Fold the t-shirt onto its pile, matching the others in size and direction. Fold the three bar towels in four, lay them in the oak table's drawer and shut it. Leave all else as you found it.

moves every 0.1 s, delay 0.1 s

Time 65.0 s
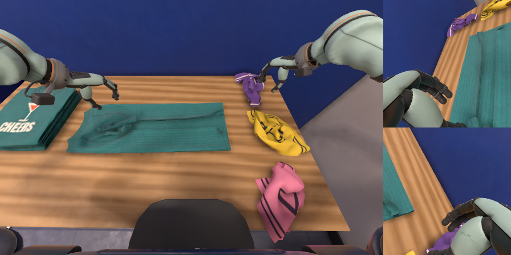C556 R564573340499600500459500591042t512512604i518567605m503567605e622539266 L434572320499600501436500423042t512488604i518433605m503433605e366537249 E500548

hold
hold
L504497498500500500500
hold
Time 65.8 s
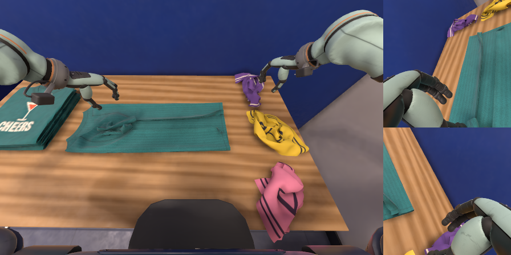C556 R565572340500600500459500591042t512512604i518567605m503567605e625539265 L435572319500600500436500423042t512488604i518433605m503433605e369537249 E500548

R497502495500499500500 L511499504
R495505492500498500500 L523499510500501500500
R493508491500497500500 L530500513
R491509490500496500500 L533501515500501500500
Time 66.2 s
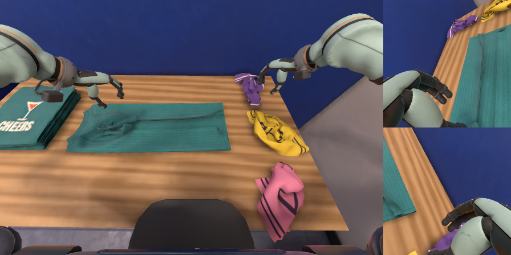C556 R563574338500600500457500590042t512512604i518567605m503567605e625540265 L441573323500600500436500423042t512488604i518433605m503433605e372542260 E500548

R490510488500496500500 L535502516
R489511486500496500500 L537503516501501500500
R488512486500496500500 L540504516501502500500
R488512486500496501500 L542506517
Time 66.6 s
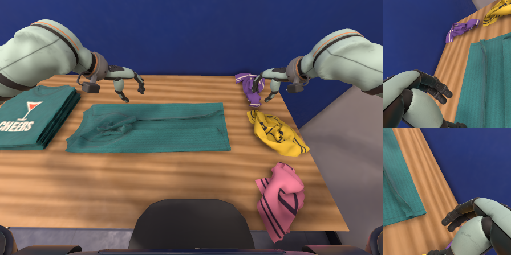C556 R558579332501600500451500587042t512512604i518567605m503567605e626542264 L457574330500600500434500425042t512488604i518433605m503433605e383548276 E500548

R488514486500495501500 L543508519501501499500
R488515485500495500500 L544510519501502499500
R487516485500495500500 L544512518
R486516485500494500500t500498500i500502500m500502500 L544513518501501500500
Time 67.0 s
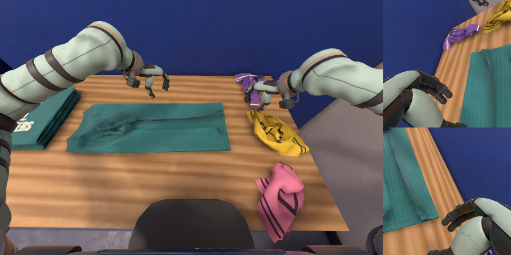C556 R553586326500600500445500584042t512512604i518567605m503567605e626546263 L476579339500600499432499426042t512488604i518433605m503433605e399553290 E500548

R486517485500495500500 L543514518501502500500
R487516485500495500500 L543515517501502499500t500502500i500498500m500498500
R487517485499495500500 L542516516
R487517486500496500500 L540517516501501499500
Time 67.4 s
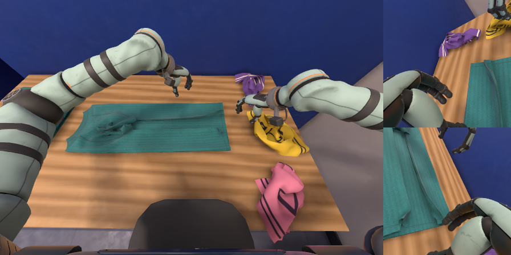C556 R547594320500600500439500579045t512511604i518568605m503569605e625551264 L496586347499600499430499428043t512488604i518433605m503432605e417557298 E500548

R487517486500497501500 L539517515501502499500
R488517487500497501500 L537519514
R489517488500497500500 L535521513
R489517488500497500500 L532523512
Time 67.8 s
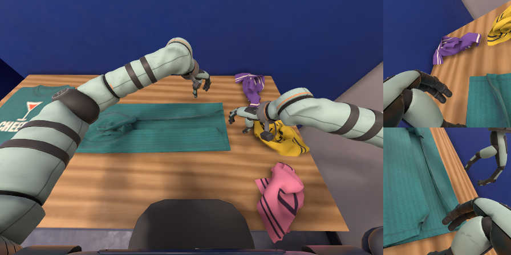C556 R542603315500600500435500576045t512510604i518568605m503569605e623557265 L513594354499600499429499429046t512490604i518431605m503431605e436561301 E500548

R489516489500497500500 L529525511
R490515490500497500500 L527526510
R491513491500497500500 L524526508
R492512491500498500500 L521525507
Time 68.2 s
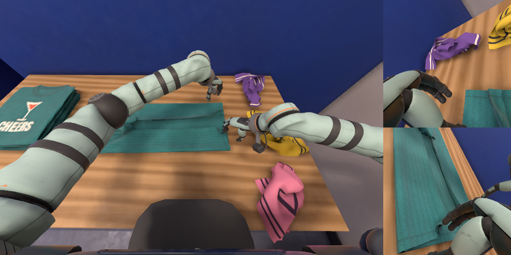C556 R538611311500600500431500573045t512510604i518568605m503569605e622564265 L527606359500600499429499430046t512490604i518431605m503431605e452564300 E500548

R493511492500498500500 L518523506
R494509494 L515519505
R496504496500499500500 L507510503
hold
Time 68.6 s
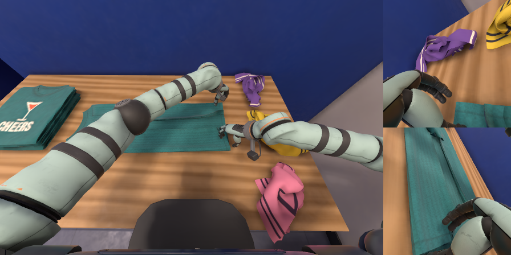C556 R535616308500600500430500571045t512510604i518568605m503569605e620567265 L535615362500600499429499430046t512490604i518431605m503431605e464565296 E500548

L498499499
hold
R499499499
hold
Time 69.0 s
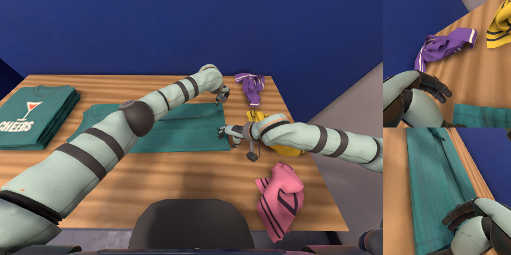C556 R535616308500600500429500571045t512510604i518568605m503569605e621567265 L535616362500600500429500429046t512490604i518431605m503431605e464565296 E500548

R499500499 L499500498
R499502499 L498502498
R498505498 L498505498
R498507498 L498506498
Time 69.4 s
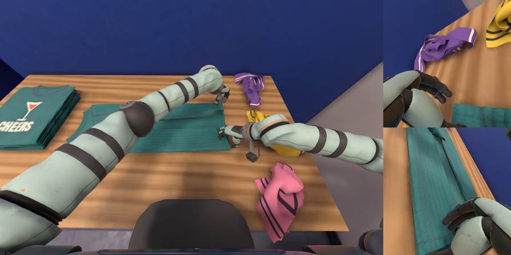C556 R535617308500600500429500571045t512510604i518568605m503569605e620569265 L535617362500600500429500429046t512490604i518431605m503431605e464566296 E500548

R498507498 L498507499
R498507497 L498507499
R498507498 L498506498
R499506499 L499505498
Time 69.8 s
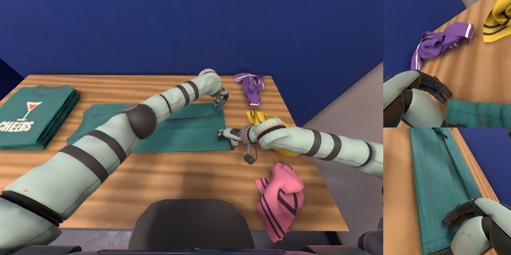C556 R534621307500600500429500571045t512510604i518568605m503569605e619571264 L535621362500600500429500429046t512490604i518431605m503431605e465567295 E500548

R499503498 L499503498
R499501498
Lt501500500
hold
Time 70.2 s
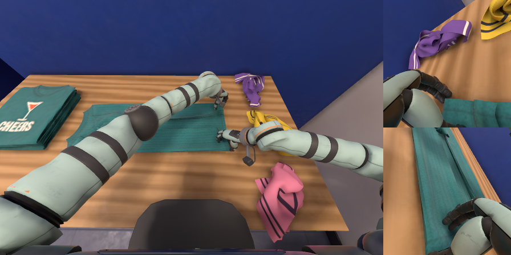C556 R534622307499600500429499571046t512510604i518569605m503569605e619572264 L535622363500600500429500429045t512489604i518431605m503431605e467567295 E500548

Lt502501500
Rt500505500i500497500m500499500 L498500498t501497500i500502500m500501500
R498501500t501515498i500491499m500496499 Lt502489500i499507500m500503500
R497501501t502527494i499483497m501491499 L497500497t501496500i500505500m500505500
R497501501t504538485i499473493m501486497 L496501497t501491500i500505500m500503500
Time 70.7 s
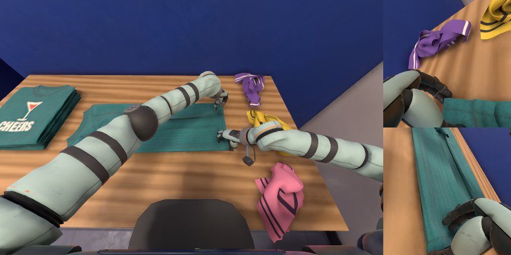C556 R534622308499600500429499571035t513518604i518565605m503566604e619573264 L535622362500600500429500429040t512486604i518435605m503433605e465568295 E500548

R498500501t504534484i499474492m501485497 L497501497t502476494i500514497m500509498
R499500501t502519491i500483494m500488497 L497501497t504463485i499524492m500513496
R498499501t501507498i500490497m500494500 L497501497t505462482i499525490m500515495
R497499501t500501501i500493499m500498501 L497499498t504476488i499517494m500512497
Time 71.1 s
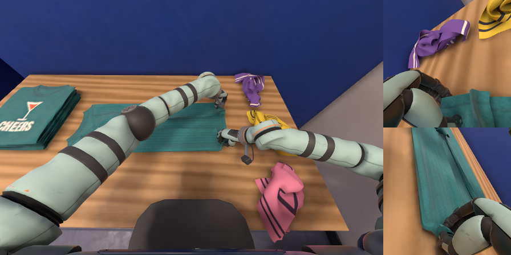C556 R533623308499600500429500571000t514540598i517551603m504553602e618573265 L534623361500600500429500429004t513463599i517451602m503444603e463569296 E500548

Rt500500501i500494499 L497498497t503483492i500514495
R498499501t499497502i500496500m500499501 L497498497t502485494i500513496m500505500
R497500501t500501501i500494499m500498501 L497498497t503482491i500517494m501507499
R497500501t500501501i500496500 L497499497t502484493i499515495m501506499
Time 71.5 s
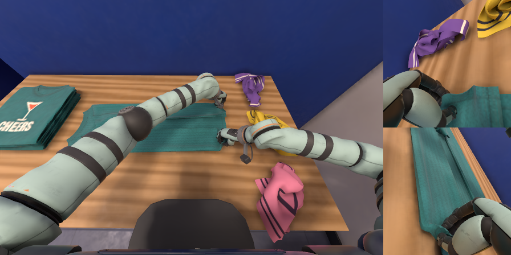C556 R533622309499600500429500571002t514536600i517550604m504552603e618573266 L533623361500600500429500429001t514462600i518450603m503448603e461570296 E500548

R497500501t501511496i500491497m500496499 L497499497t503482491i500517493m501508498
R497500501t502516493i500488495m500494498 L497498497t503483492i501516494
R497500501t504526485i499481490m500491496 L497499497t504475485i499522489m500511495
R497500501t504528482i499479488m500490495 L497499497t503473483i496524489m500512495
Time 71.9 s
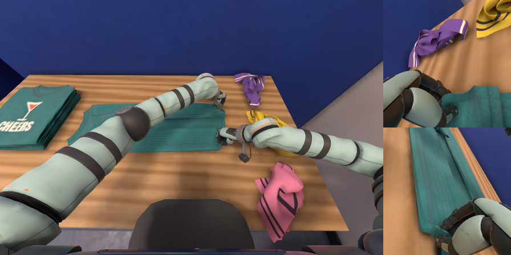C556 R532622310500600500429500571000t514536601i518548604m504549604e617574267 L532623360500600500429500429000t515463601i520450604m504450604e459570296 E500548

R497500501t504529481i498478488m500490495 L497499497t503472482i497524488
Rm500490495 Lm500512495
Ri499477488m501490496 Lt504471481i498525486m500512494
Rt505529481 Lt504470481
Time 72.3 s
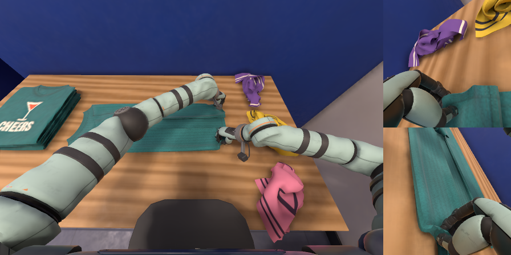C556 R531622310500600500429500571000t514537601i518548604m503547603e616574267 L532623359500600500429500429000t514463601i517451605m503451604e458571296 E500548

Ri498476488 Li499526486
Rt505530480i499476487m500490495 Lm502512494
hold
Ri498475487m500490495 Lt505470480
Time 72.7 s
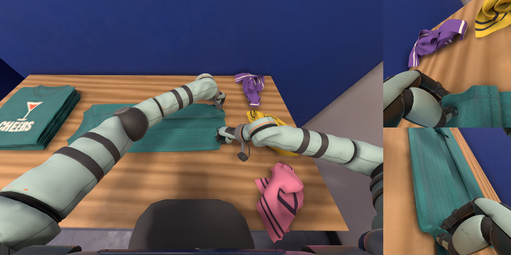C556 R531622311500600500429500571000t514537601i518548604m503546603e616574267 L532623359500600500429500429000t514463602i517450605m502451604e458571296 E500548

Rt505531480 Lm502513494
hold
Ri498475486m502491496
Rt505532479
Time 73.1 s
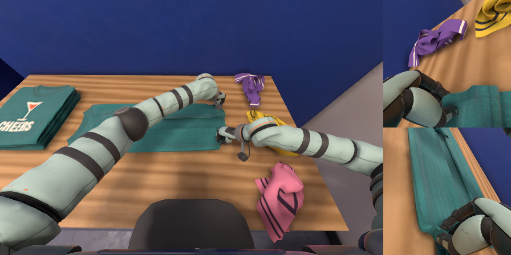C556 R531622311499600500429500571000t514537602i518548605m502545603e617574267 L532623359500600500429500429000t515463602i518450605m506451605e458571296 E500548

R499498499i498474486m502490495 L498497499
R498493498 L497492499
R497488498500499499500i498473485 L497486500
R496483498m501491495 L497482500
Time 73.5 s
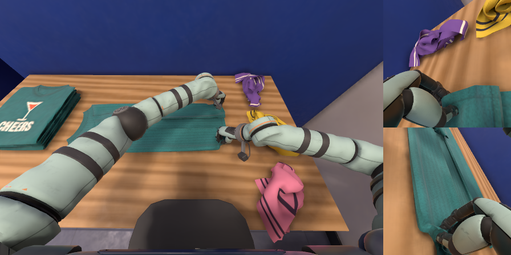C556 R531620310500600500429500571000t514538602i518548605m503544603e616572268 L531621359500600500429500429000t515463602i518451605m506451605e457570297 E500548

R496481497500498500500t505532478 L496480499t504469480
R496480497 L496480499
R496482498500499500500 L496482500
R497485498500499500500i498472485m502492496 L497485500i498527486
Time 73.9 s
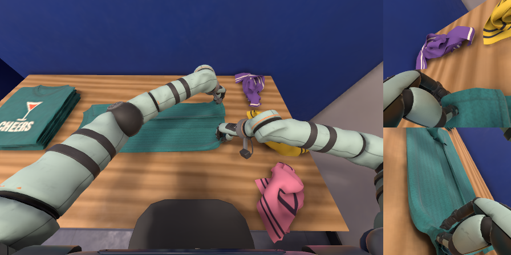C556 R529613309500600500428500569000t514538602i518548605m502543602e617568270 L530613360500600500429500429000t515463602i518450605m506451605e454567298 E500548

R498490498 L498489499
R499494499 L498494499t504469479m498514493
Rt505532478 Li498527485
R499499499i497472484m502491495 Lt504468479
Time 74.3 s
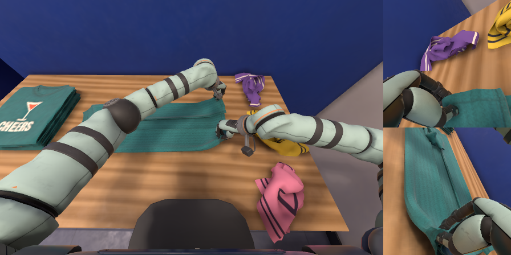C556 R529609309500600500427500568000t514539602i518548606m502542603e617566271 L529610360500600500429500429000t515463602i518451606m505451605e454566299 E500548

Li498528485
Ri497472484
L499498498
R498498498 Lm500514492
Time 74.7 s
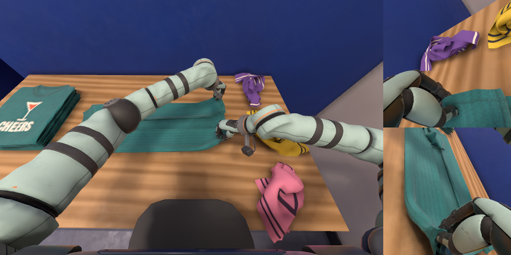C556 R529610309500600500427500568000t514539602i519548606m504543603e617566271 L529610360500600500429500429000t514463602i517451606m504452605e454566299 E500548

Lt505467478i498528484
R498498499
Li498528484
hold
